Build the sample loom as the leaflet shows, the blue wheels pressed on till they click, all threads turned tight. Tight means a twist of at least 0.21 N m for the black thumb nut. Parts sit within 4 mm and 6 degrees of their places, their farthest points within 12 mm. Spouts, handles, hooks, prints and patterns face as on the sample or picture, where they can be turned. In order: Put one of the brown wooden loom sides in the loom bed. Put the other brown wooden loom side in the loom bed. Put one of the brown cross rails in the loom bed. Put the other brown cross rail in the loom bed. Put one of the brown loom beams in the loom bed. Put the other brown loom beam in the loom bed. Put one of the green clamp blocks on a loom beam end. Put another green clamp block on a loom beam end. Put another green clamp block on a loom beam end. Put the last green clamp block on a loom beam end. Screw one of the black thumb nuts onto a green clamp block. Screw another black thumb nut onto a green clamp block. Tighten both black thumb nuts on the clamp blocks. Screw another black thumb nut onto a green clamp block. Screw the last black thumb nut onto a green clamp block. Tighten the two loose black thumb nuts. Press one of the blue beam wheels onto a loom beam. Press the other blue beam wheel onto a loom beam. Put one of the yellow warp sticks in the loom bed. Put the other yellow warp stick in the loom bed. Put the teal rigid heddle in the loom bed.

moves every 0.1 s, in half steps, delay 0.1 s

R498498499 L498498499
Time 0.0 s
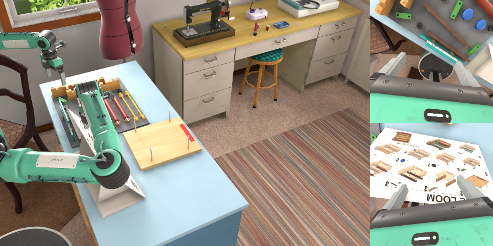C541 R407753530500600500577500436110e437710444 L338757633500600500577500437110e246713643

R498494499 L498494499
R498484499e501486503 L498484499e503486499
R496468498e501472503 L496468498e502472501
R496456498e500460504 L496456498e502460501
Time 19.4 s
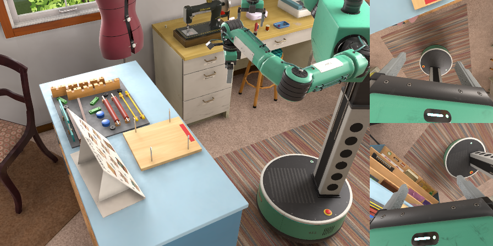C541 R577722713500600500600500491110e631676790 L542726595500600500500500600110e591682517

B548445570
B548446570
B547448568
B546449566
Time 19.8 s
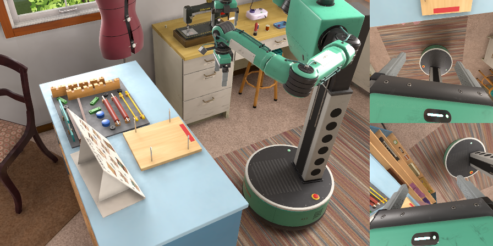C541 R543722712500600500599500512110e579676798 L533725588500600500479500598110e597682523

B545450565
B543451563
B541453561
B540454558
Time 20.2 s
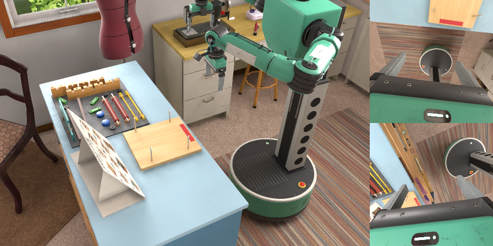C541 R512722703500600501595500531110e530676795 L526726580501600500460500592110e602682528

B538456556
B536458553
B534460551
B533462548
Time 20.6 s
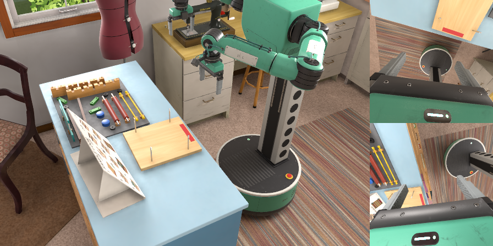C541 R487722691500600500589500546110e489676785 L522726573500600500445500584110e606682534

B530465545
B528467541
B526469538
B524472535
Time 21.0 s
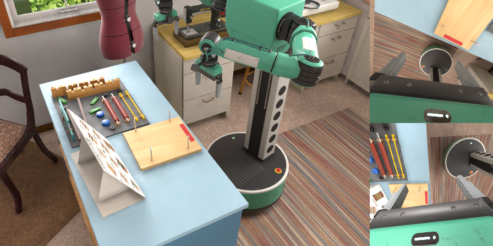C541 R469722679500600501582500557110e458676771 L519726566501600500435500576110e607682539

B521475532
B519478529
B516480525
B514483521
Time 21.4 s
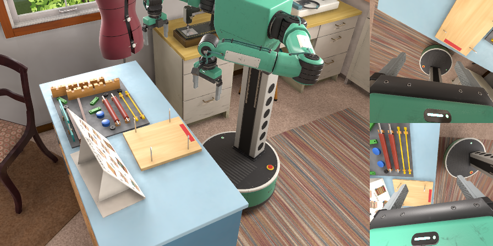C541 R458722669500600501576500565110e437676759 L518726561501600500428500569110e608682543

B511486517
B509489514
B506492510
B504495506
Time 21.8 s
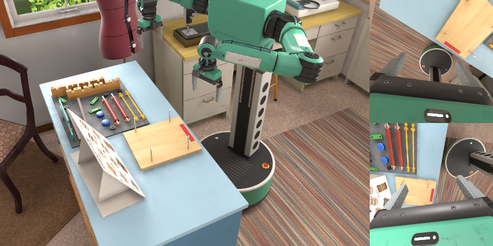C541 R452722663500600500573500569110e426676752 L518726559501600500425500566110e609682545

hold
hold
hold
B504497503
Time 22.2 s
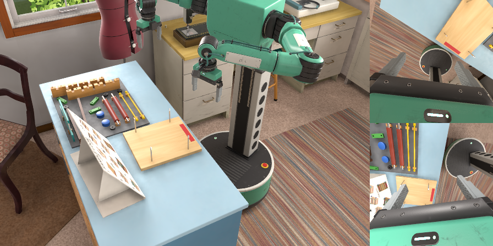C541 R452722663500600500572500569110e423676750 L518726558500600500424500565110e609682545

B514490513
B526481525
B536475534
B540472536
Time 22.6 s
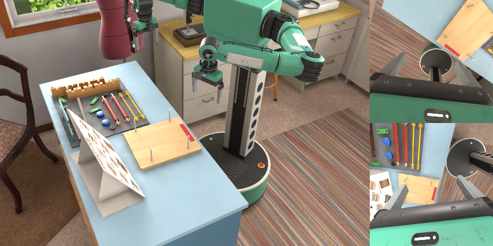C541 R446721654499600500569500573110e415676742 L517725553500600500421500561110e607682545

B538474534
B528480526
B514490514
hold
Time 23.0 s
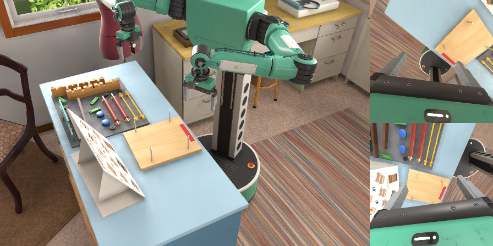C541 R430723637500600501562499578110e393676722 L510726543501600500416501554110e604682544

hold
hold
hold
hold
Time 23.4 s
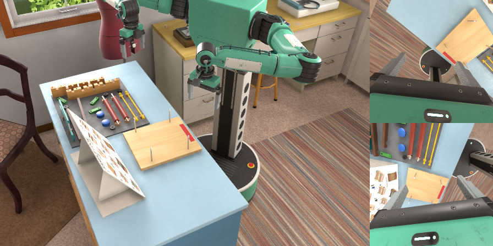C541 R434721638499600500562500579110e392676720 L514725544500600500416500554110e605682544

hold
hold
hold
hold
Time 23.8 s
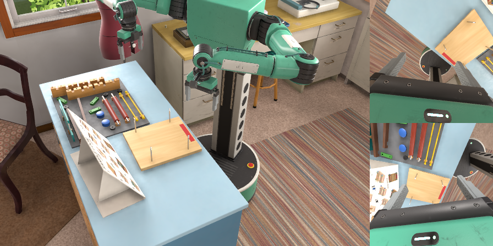C541 R432722637500600501562500579110e392676720 L512726543501600500416500554110e604682544

R492508508500496500500 L504502500499506502500
R478522515500490500500 L503510497497512503500
R460540528500482500500 L505516498494520504500
R445554542500474500500 L510520498491528505500
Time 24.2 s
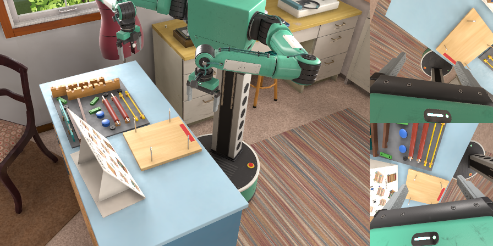C541 R429725639500600501558500582110e392678723 L513727543499600498419500559110e605683544

R438562549500470500500 L513524499491532507500
R438566549497470501460 L514526497492534509500
R436566547497470501460 L512526497493536510500
R435566546500470500460 L513526495493534510500
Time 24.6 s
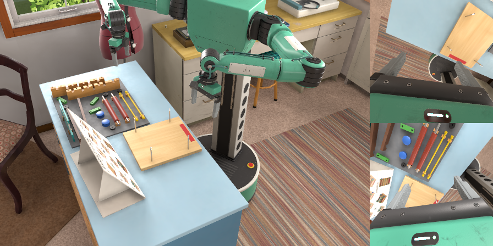C541 R415739650500600500538500592087e394687738 L515733542492599493436500577110e611686544

R435566546500468500460 L511524494493534510500
R436566547499468502471 L511526496493534510500
R436566549499470502500 L512526498495534511500e532516507
R436566549499470502500 L512524498495534511500e534514508
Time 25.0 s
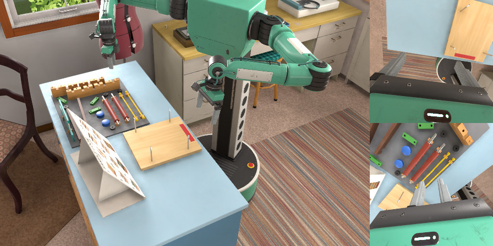C541 R401754660500600500516500599028e399693751 L517739541483598492458500591110e618691545

R435564546499468502500 L512524498497534512500e534518508
R435564546499468502500e506508511 L512526498497534512500e533522510
R435566546500470500500e510504517 L512526498497536512500e533520510
R436566549499470502500 L513524499499536513500
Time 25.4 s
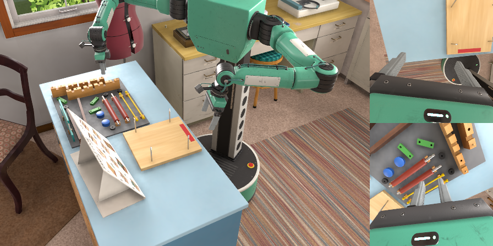C541 R386769670500600500493500600028e402695759 L519744541473596495483500599110e626695548

R436566549499470502500 L513524501501534513500
R437562545499470502500 L513524501501534513500
R443558541500472500500 L513526501501534513500
R450550535500476500500 L513526501502534512500
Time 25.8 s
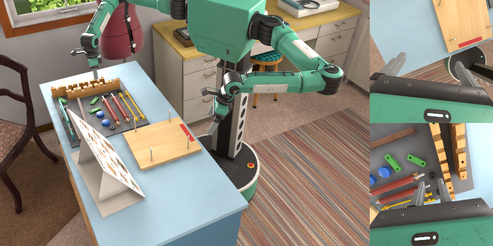C541 R372784680500600500471500596028e404696762 L522750541464593504510500600110e633699550

R466534524499484502500 L513524499502534512500
R480518515499490502500 L513524501503534512500
R494506508 L514524502505536513500
R501500503 L514524502504534511500
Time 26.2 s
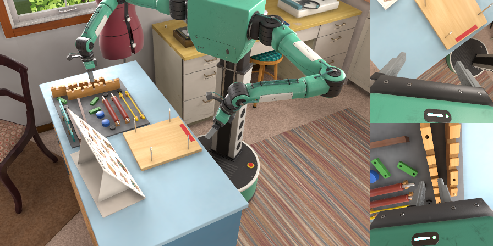C541 R364791685500600500460500592028e403696761 L524756541458589516535499594110e637703552

L514522502505530509500e497512501
L512518503505526509500e500506500
L508512501504520506500e496506498
L506506502501512503500
